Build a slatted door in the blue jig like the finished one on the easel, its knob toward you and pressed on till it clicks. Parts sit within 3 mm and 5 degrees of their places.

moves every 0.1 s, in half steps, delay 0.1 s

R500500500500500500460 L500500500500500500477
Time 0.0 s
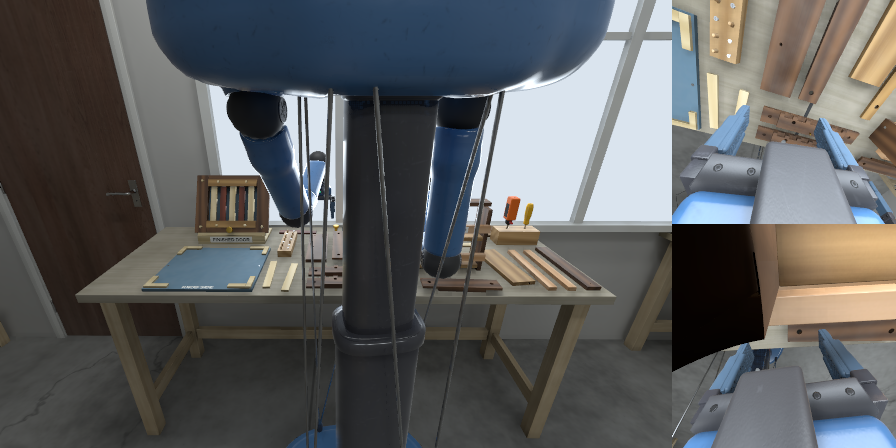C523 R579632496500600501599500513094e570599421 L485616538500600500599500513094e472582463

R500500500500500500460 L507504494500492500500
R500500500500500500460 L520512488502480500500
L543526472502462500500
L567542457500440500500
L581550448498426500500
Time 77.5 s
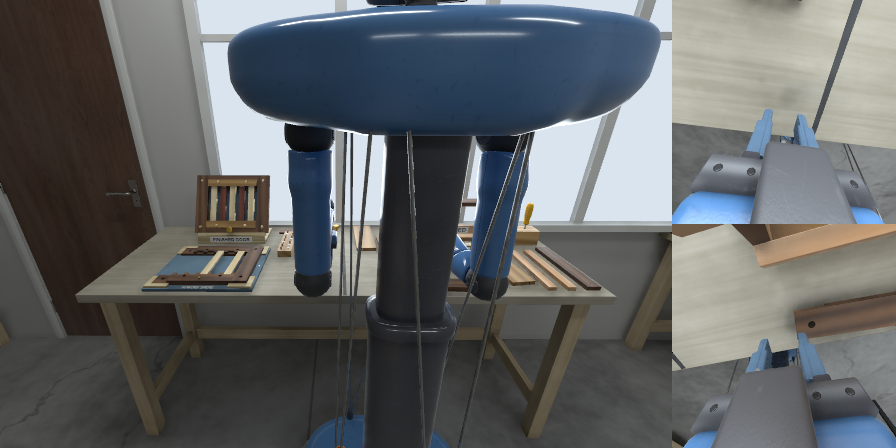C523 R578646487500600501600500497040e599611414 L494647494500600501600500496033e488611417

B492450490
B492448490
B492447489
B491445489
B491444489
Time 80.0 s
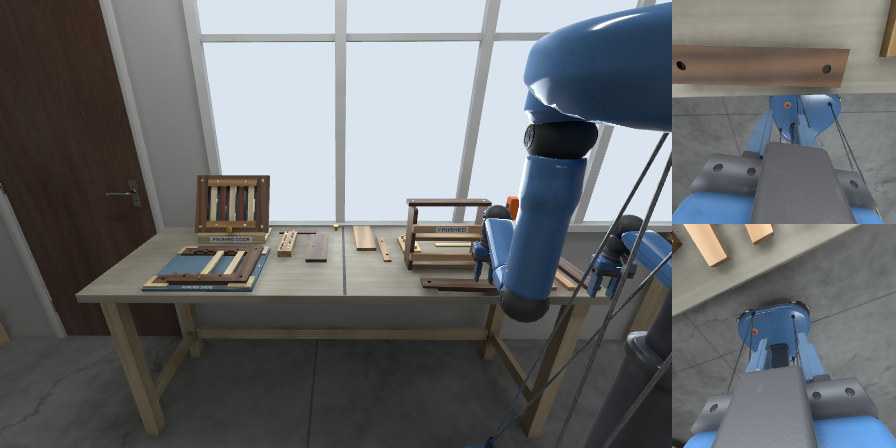C523 R709647448500600501598500480040e720611372 L627647469500600501598501479033e610611394

B502496499
B508490498
B515480496
B522471494
B528463491
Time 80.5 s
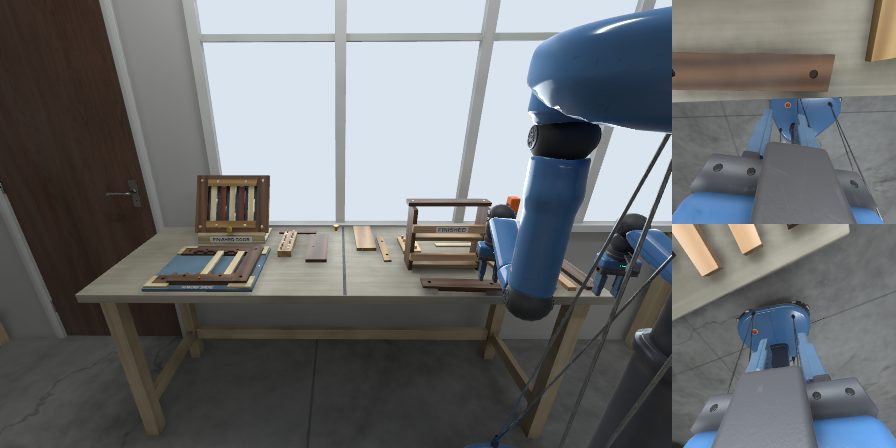C523 R715646450501600501598499479040e725611373 L634647472501600501598500478033e616611396

B533456490
B536451489
B537450489
B537450489
B536452489
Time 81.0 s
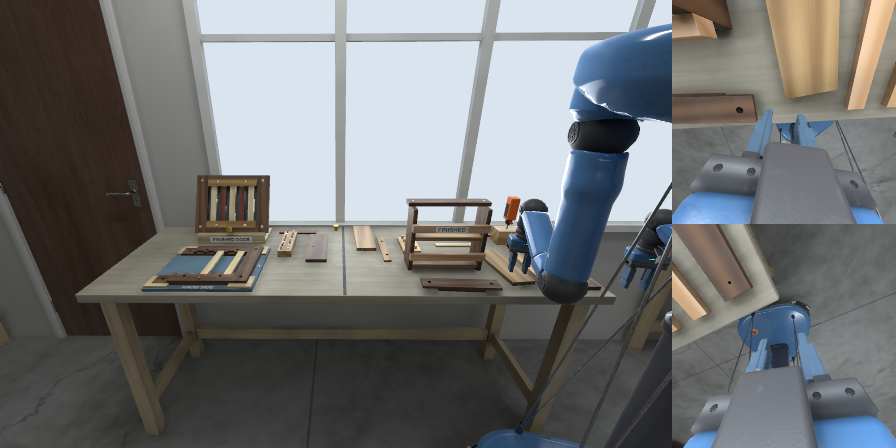C523 R749647461500600501597500475040e753611384 L668647487500600501597500474033e645611411

B534456490
B530461491
B524468492
R495498497500500500500 B518476494
B511486497
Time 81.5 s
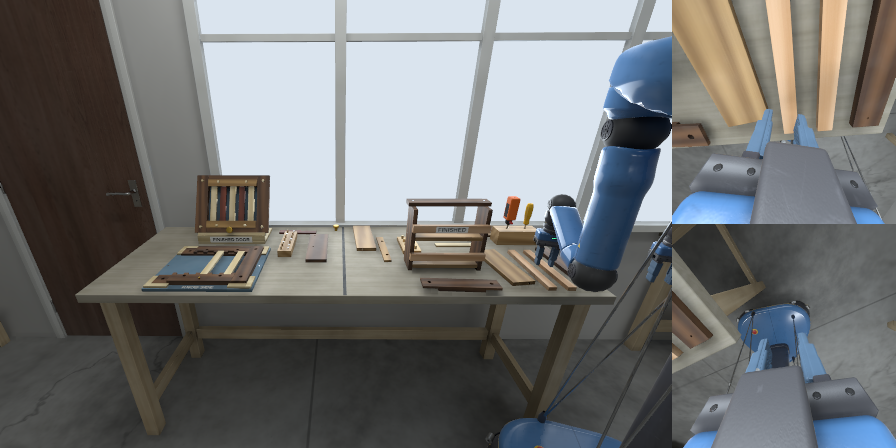C523 R777647470500600501596500471040e779611392 L697647498499600501596501471033e672611424

hold
hold
hold
hold
R502500502
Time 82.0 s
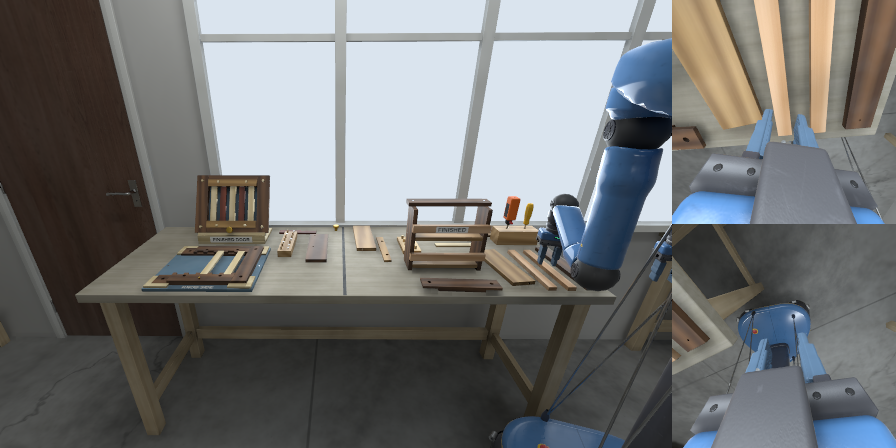C523 R779646470500600501596500471040e783611394 L699647499500600501596500470033e677611425

hold
hold
hold
hold
hold
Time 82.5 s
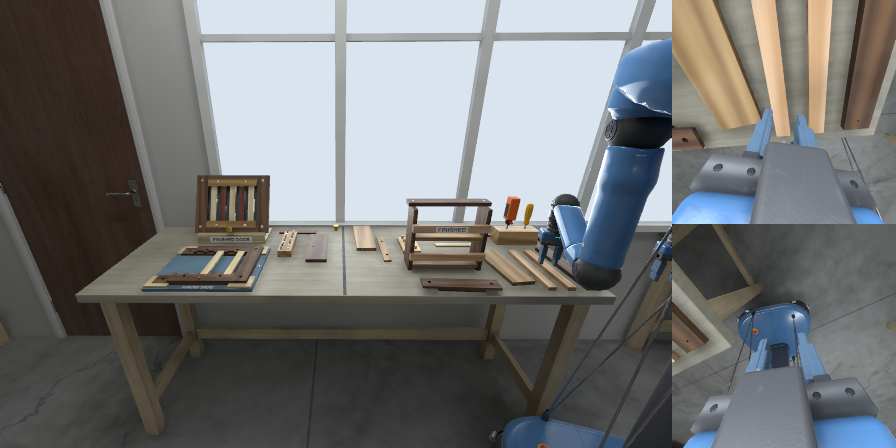C523 R780647471500600501596500471040e783611394 L700647499500600501596500470033e677611425

L491500514502488500507
L481498535504474499500
L464498563506456499500
L449498587510438500500
L439498599513428501500
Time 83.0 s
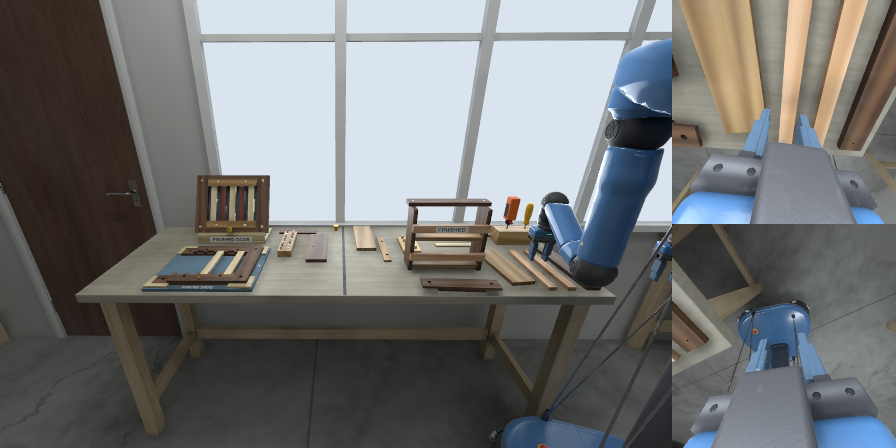C523 R779646471500600501596500471040e783611394 L693646509500600504600500495040e679611430

L432498604513424503500
L433496606513422505500
L432496604514422507500
L432496604512422510500
L432496602513422512500
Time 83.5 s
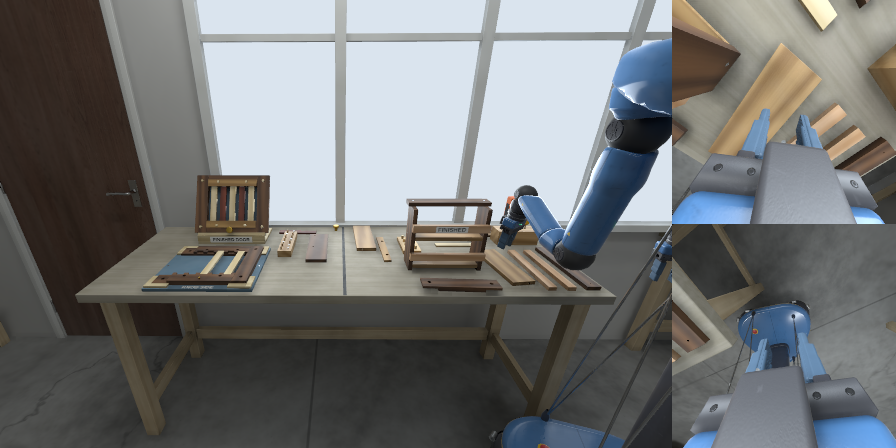C523 R779646471500600501596500471040e783611394 L675646537489599512578501563040e680610450

L430496601511424512500
L429496597506426511500
L425494592504430511500
L430496582504438509500
L446504563504454507500
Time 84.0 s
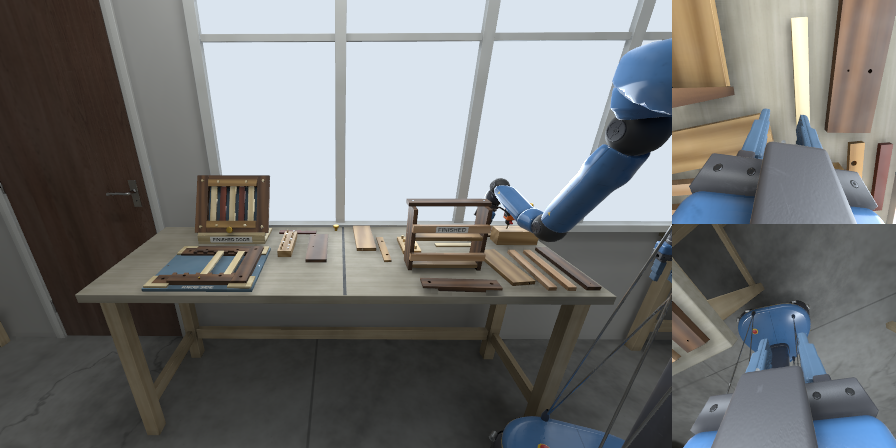C523 R779646471500600501596500471040e783611394 L655645563472596504520501598040e677600478

L464512542503470505500
L482516520502484502500
L495514505
hold
L502502500
